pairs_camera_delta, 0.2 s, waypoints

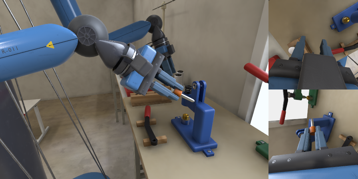R 95 4 356, 82 47 34, -46 88 -11, 16. L 167 -79 679, 37 91 16, -49 34 -80, 42. Base. Camera 358, -4 -93 -37

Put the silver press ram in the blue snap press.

R: position x=+0 y=+0 z=+0 grip=-16 | L: position x=-6 y=-11 z=+46 rotation rx=-0.9 ry=+0.1 rz=-1.6 | base forward=+0 left=+0 turn_left=+0.0
